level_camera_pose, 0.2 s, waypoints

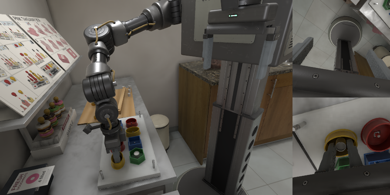R -149 455 440, 0 100 0, -18 0 98, 24. L 184 111 350, 0 100 0, -61 0 79, 110. Base. Camera 506, -4 44 90, 100 8 0
R463614360500600500482500598024 L546528337500600500439500579110 B500500500

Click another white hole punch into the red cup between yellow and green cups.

R463608360500600499482501598024
